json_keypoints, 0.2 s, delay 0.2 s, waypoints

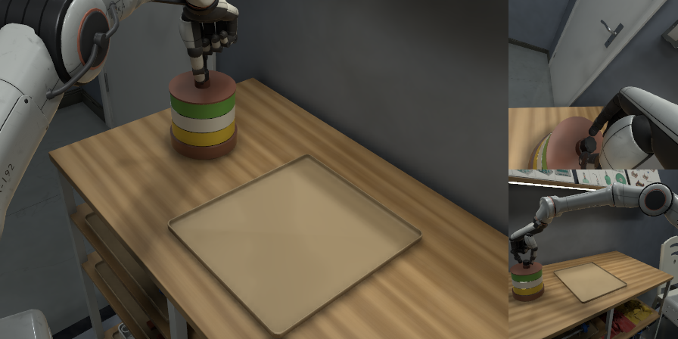R 592 674 932, 3 -1 -100, 46 89 1, 20, tips 21 37 176, 22 92 178, 9 63 107, -14 58 95, -31 56 86. Camera 225 -346 1499, 35 71 -61, 91 -42 3
{"arm": {"points": [587.8, 675.2, 1052.0, 582.3, 656.3, 932.0, 600.8, 691.6, 932.2], "thumb": [20.6, 36.6, 176.5], "index": [21.9, 92.5, 178.4], "middle": [9.0, 63.0, 106.9], "ring": [-13.7, 57.7, 95.4], "little": [-30.7, 56.4, 86.1]}}

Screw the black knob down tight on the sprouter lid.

{"arm": {"points": [587.9, 674.8, 1052.8, 583.2, 658.4, 932.7, 599.5, 689.5, 933.0], "thumb": [21.5, 39.9, 176.5], "index": [21.8, 88.4, 178.3], "middle": [9.0, 62.0, 105.9], "ring": [-13.7, 57.3, 94.1], "little": [-30.2, 56.0, 85.3]}}
